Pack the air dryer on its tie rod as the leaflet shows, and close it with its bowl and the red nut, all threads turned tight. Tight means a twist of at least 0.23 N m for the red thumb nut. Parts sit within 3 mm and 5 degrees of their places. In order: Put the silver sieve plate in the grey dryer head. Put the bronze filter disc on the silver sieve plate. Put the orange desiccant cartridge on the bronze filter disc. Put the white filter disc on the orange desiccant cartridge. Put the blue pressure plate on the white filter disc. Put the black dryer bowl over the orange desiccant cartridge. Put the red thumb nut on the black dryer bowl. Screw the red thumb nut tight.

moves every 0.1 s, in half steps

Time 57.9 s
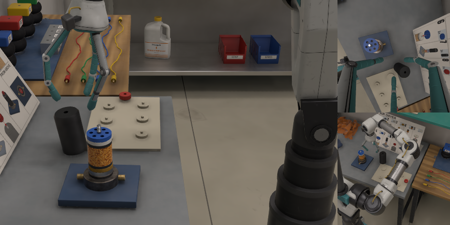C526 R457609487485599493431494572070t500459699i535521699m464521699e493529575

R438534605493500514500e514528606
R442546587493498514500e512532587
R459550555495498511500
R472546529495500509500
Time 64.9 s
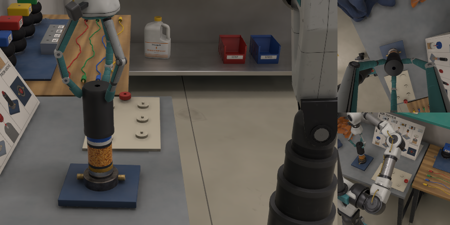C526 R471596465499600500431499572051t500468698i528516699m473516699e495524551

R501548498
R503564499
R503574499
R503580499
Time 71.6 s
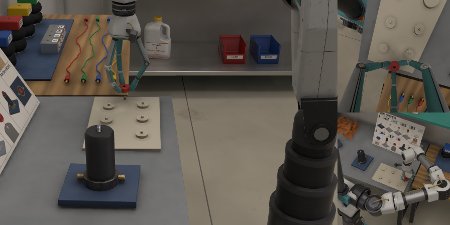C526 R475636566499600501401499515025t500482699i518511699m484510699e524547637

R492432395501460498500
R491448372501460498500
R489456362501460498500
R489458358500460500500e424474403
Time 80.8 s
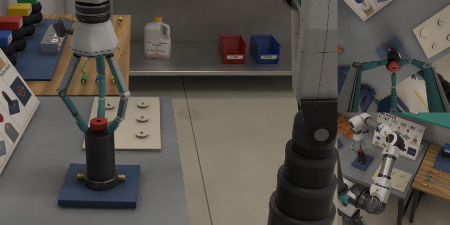C526 R471612465500600500583500556042t500472700i523513699m477514699e495523549

R504498497500342500500
R503498499500342500500
R503498499500342500500
R503498499500342500500e489528508
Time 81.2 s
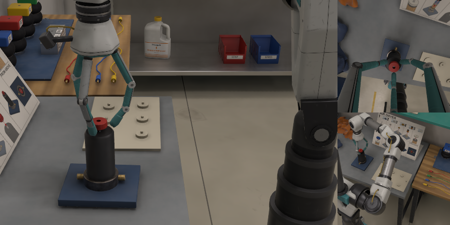C526 R471612465500600500515500599042t500472700i523513699m477514699e493528550

R501498498500342500500
R501500498500342500500
R501500498500342500500
R503498499500344500500
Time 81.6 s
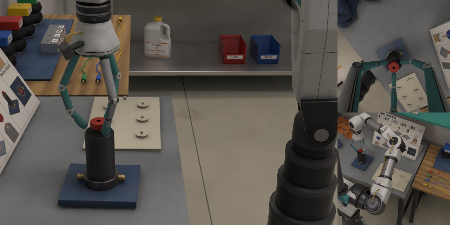C526 R471612465500600500438500578042t500472700i523513699m477514699e492532551

R503498499500344500500
R503498499500344500500e494520499
R501500498500346500500t500503500i498499500m502499500
R501498498500364500500t500509500i493496500m507496500
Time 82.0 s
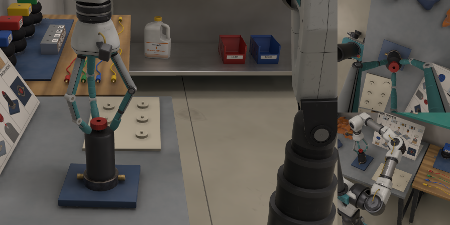C526 R471612465500600500400500509041t500473700i523513699m477514699e491535551

R501498498500390500500t500511500i490495500m510494500
R503498499500428500500t500504499i495497499m505497499
Rt500509496i490493496m512493495
Rt500515494i483489493m520490492
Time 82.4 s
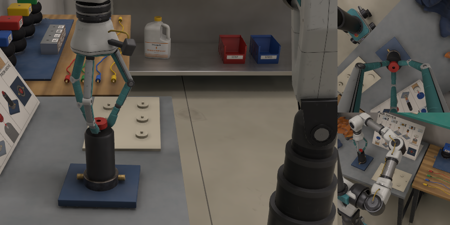C526 R471612465500600500407500462027t500480699i517510699m482510699e490537552

Rt500516495i482488493m520489493
Ri482489493
Rm519489493
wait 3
R503496499
hold
hold
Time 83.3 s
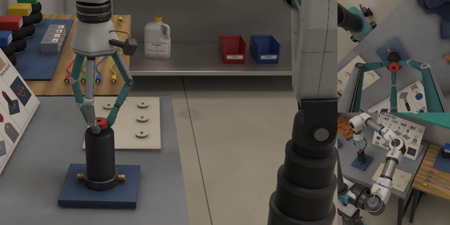C526 R471612465500600500408500460026t500481698i517510699m483510699e490537552

R503496499500542500500
R503496499500586500500
R503496499500624500500
R501496498500640500500t500511497i483491494m514489494
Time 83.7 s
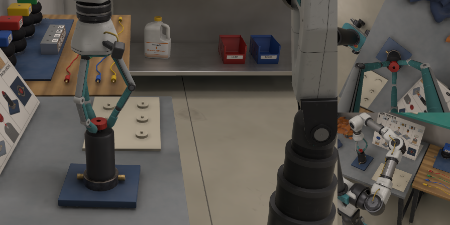C526 R471612465500600500400500500026t500481699i518509699m484511699e491536552

R504496497500646500500t500509498i486494496m511491496e505478494
R503496499500648500500
R503496499500650500500
R503498499500650500500t500510497i486494495
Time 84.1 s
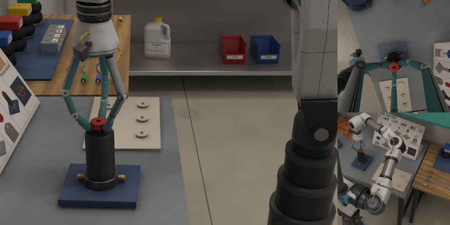C526 R471612465500600500428500570026t500481699i518509699m484511699e492533551

R503498499500650500500
R501498498500650500500e509474496
R503496499500650500500m511490495
R503496499500650500500
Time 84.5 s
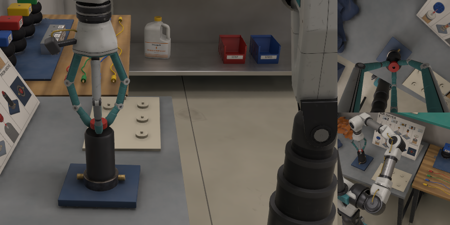C526 R471612465500600500498500600026t500481699i518509699m484510699e493529551

R503496499500650500500
R503496499500650500500
R503496499500650500500
R503496499500650500500e513470488
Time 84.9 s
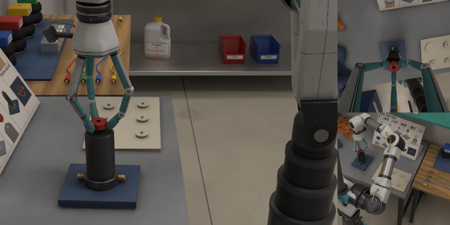C526 R471612465500600500569500572026t500480699i517509699m483510699e494525550

R503496499500650500500
R503496499500650500500
R503498499500650500500
R503496499500650500500
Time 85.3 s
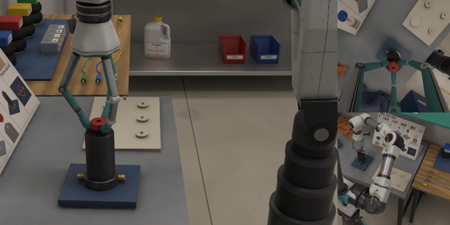C526 R471612465500600500600500503026t500480699i517509699m483510699e497520548

R501496498500650500500e521464481
R503496499500650500500
R503496499500650500500
R503496499500650500500
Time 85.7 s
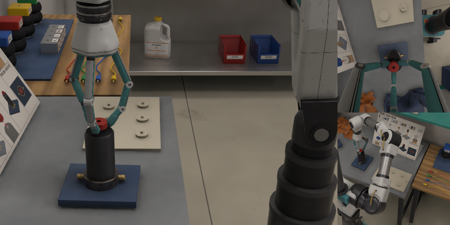C526 R471612465500600500573500432026t500480699i517509699m483510699e500514546

R503496499500650500500
R503496499500644500500t500507498i490496497m509493497
R503496499500614500500t500502499i497499499m503498499
R503494499500576500500t500499500i501500500m500501500
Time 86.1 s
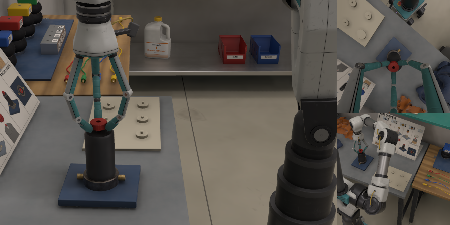C526 R471612465500600500511500401028t500479699i517509699m482510699e504509543

Rt500499500m499500500
Rt500498500i502501500m499500500
R501498498500506500500t500498500i502501500m498500500
Rt500496500i504503500m496502500
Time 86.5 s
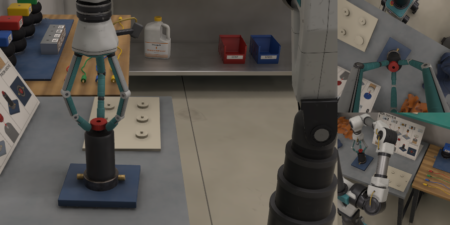C526 R471612465500600500500500400032t500477699i520510699m480511699e505507542

Rt500496500m496502500
Ri503503500
Rt500498500
hold
R503498499500476500500
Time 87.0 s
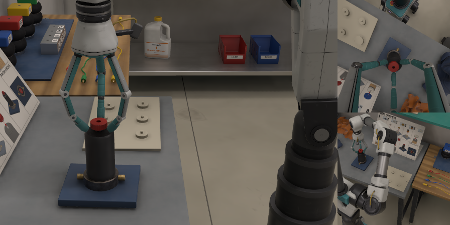C526 R471612465500600500500500400041t500473699i523514699m477513699e505508542

R503498499500432500500
R503500499500388500500
R502500501500360500500
R501500498500348500500
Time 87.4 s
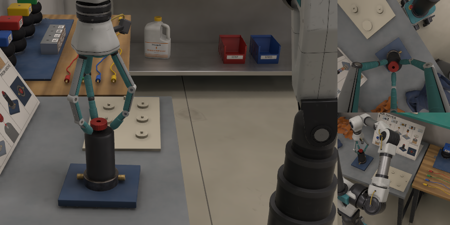C526 R471612465500600500551500414041t500473699i523514699m477513699e502511544

R501498498500344500500
R501498498500344500500e478538518
R503498499500344500500
R503498499500342500500
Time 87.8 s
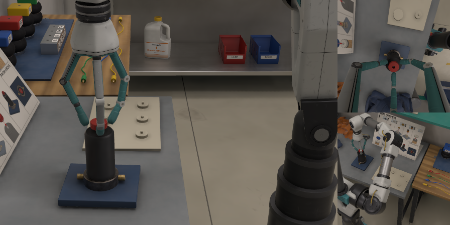C526 R471612465501600500598499479041t500473699i523514699m477513699e498517547

R503500499500342500500
R501498498499342502500
R501498498499342502500
R503498499499342502500
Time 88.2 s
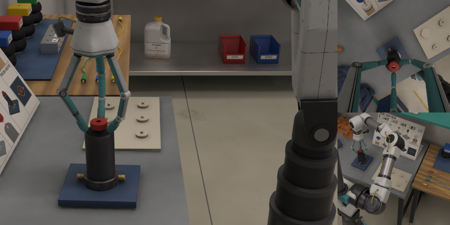C526 R471612465500600500582500557041t500473699i523514699m477513699e495523549

R503498499502342501500e487534509
R503500499502342501500
R501498498500342500500
R503498499500342500500e490526506
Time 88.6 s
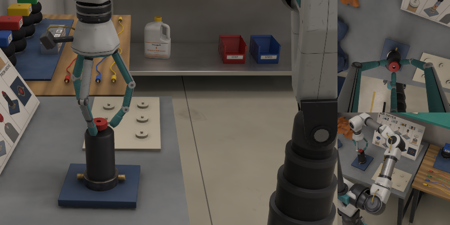C526 R471612465500600500513500599041t500473699i523514699m477513699e493528550

R503498499500342500500
R503498499500342500500
R503500499500342500500
R501500498500342500500
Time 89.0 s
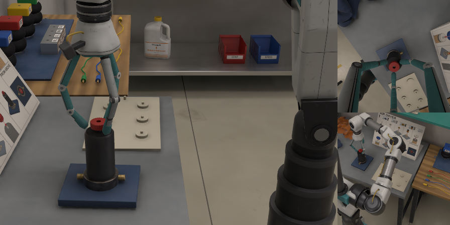C526 R471612465500600500436500577041t500473699i523514699m477513699e492532551

R501500498500342500500
R503498499500342500500
R503498499500342500500
R501498498500354500500t500505500i496498500m505497500e496518500
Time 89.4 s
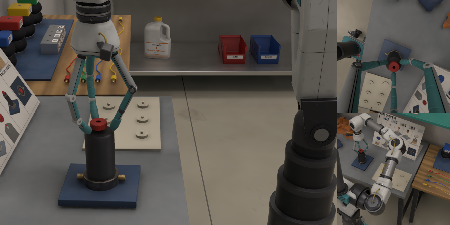C526 R471612465500600500400500506041t500473699i523514699m477513699e491536552

R501498498500376500500t500510500i491495500m509495500
R501498498500410500500t500511500i491495500m509495500
R504498497500446500500t500502500i497498500m504498499
Rt500506497i491494496m512495495
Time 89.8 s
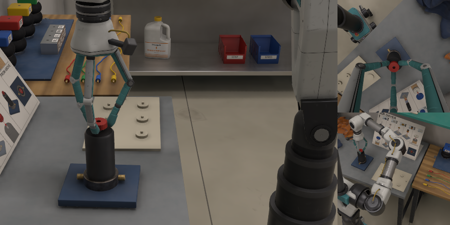C526 R471612465500600500408500460029t500479700i518511700m482510700e490537552

Rt500512495i484489493m520490492
Rt500514495i482488493m521490492
Ri483488493
hold
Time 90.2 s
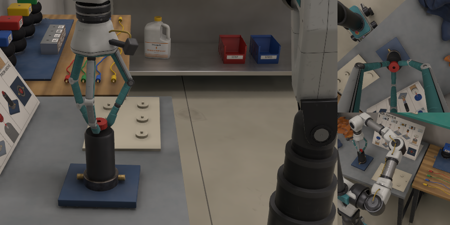C526 R471612465500600500409500458026t500481698i517510699m483510699e490538552

R501498498502522501500t500507498i489492496m514493495
R503498499502564501500
R503498499500606500500
R504498497500632500500t500508498i487494496
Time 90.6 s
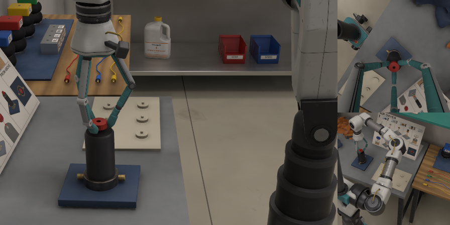C526 R471612465500600500401500489026t500481698i518509699m484511699e491537552

R502498496500644500500
R502498496500648500500m512491496e506478496
R502498496500650500500
R501498498499650502500t500509497i486494495m513490495
